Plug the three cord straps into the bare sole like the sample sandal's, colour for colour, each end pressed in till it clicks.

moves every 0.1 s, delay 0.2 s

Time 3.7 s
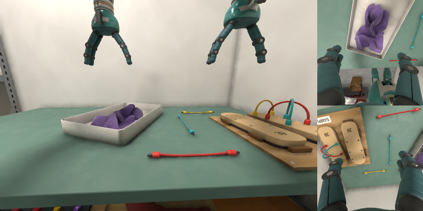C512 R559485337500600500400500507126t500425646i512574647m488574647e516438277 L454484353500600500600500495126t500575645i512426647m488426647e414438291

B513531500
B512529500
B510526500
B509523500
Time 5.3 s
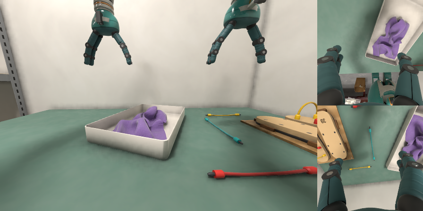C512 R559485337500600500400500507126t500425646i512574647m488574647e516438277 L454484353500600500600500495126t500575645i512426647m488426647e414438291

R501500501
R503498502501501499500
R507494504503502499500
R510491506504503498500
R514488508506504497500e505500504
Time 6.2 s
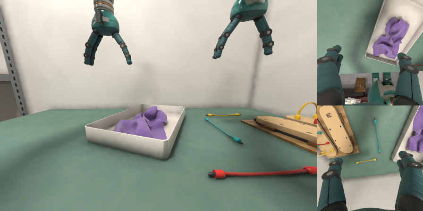C512 R567478342506599509401505515126t500425646i512574647m488574647e518438278 L454484353500600500600500495126t500575645i512426647m488426647e414438291

R533468512513509493500e511498505
R535464512514510491500e511498505
R538460511515511490500e512500506
R539455510516511489500e514500507
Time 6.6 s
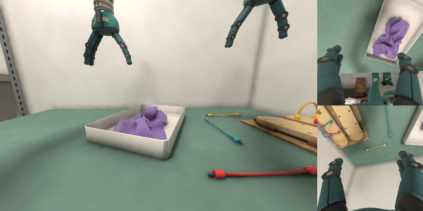C512 R581465347518595525405510529126t500425646i512574647m488574647e523437281 L454484353500600500600500495126t500575645i512426647m488426647e414438291

R539452507516511489500e515502507
R538448504517511488500e516500507
R537444502517511486500e515502506
R534440500517510485500e517500506
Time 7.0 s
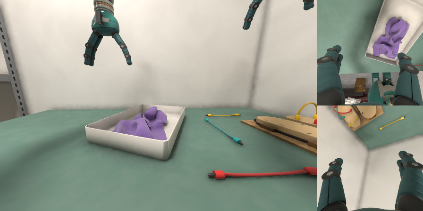C512 R599445351538583541413516547126t500425646i512574647m488574647e529437283 L454484353500600500600500495126t500575645i512426647m488426647e414438291

R531438497518510484500e516501506
R526439496517510483500e517505507
R521436495517509481500e516503506
R515438495516508481500e517505506
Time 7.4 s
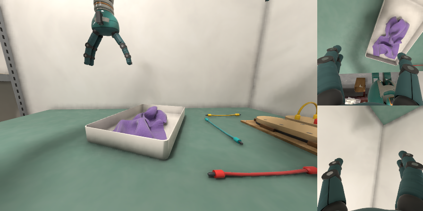C512 R613419351562559552426521564126t500425646i512574647m488574647e536437286 L454484353500600500600500495126t500575645i512426647m488426647e414438291

R508438495515507480500e518504506
R501442496513505479500e517506506
R495449499512504479500e516508507
R489451502511503479500e515507505
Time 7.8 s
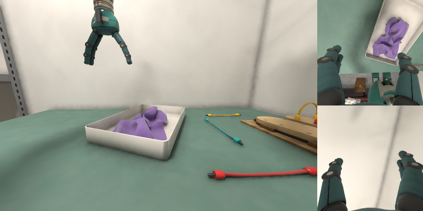C512 R619391348580527553441524577126t500425646i512574647m488574647e544438288 L454484353500600500600500495126t500575645i512426647m488426647e414438291

R484456505509503479500e516506504
R480463508507502479500e518507505
R477468512506500479500e516509504
R475475516504500480500e516507503
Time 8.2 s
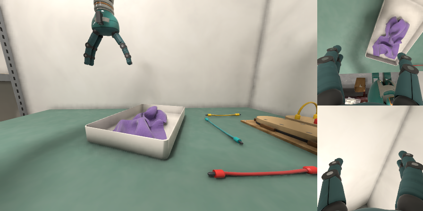C512 R614369350586493550454529584126t500425646i512574647m488574647e551441290 L454484353500600500600500495126t500575645i512426647m488426647e414438291

R474482519502499480500e518509503
R475492523500499481500e515510504
R476495524500498482500e515508503
R478503527498498484500e514509502
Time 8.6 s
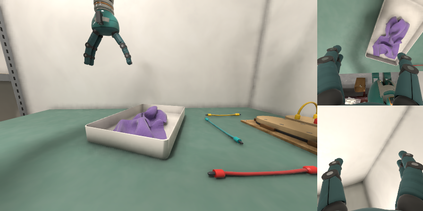C512 R603359357580466550463538585126t500425646i512574647m488574647e558444292 L453484353500600500600500495126t500575645i512426647m488426647e414438291

R481509529497498485500e514509502
R484511528496498486500e514507501
R488516528495498487500e514507502
R491517526495498489500e513507500
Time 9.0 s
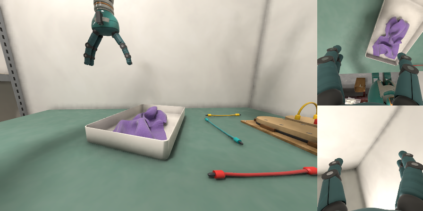C512 R593361369569450553471549583126t500425646i512574647m488574647e564447292 L454484353500600500600500495126t500575645i512426647m488426647e414438291

R494521525495499490500e512508501
R496520522495499491500e511507501
R498521521495499493500e509507500
R500518518495499494500e509504499
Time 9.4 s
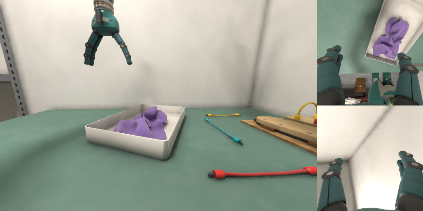C512 R589369381559444558479559578126t500425646i512574647m488574647e569450292 L454484353500600500600500495126t500575645i512426647m488426647e414438291

R501518516495499495500e508504500
R502515513496499496500e507503500
R501512511497499497500e505502499
R501510508498500497500
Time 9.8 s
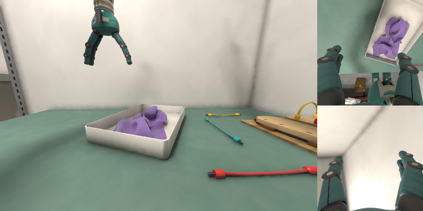C512 R589377388554444563483566573126t500425646i512574647m488574647e573452292 L454484353500600500600500495126t500575645i512426647m488426647e414438291

R502507505
R501504502499500499500
hold
hold
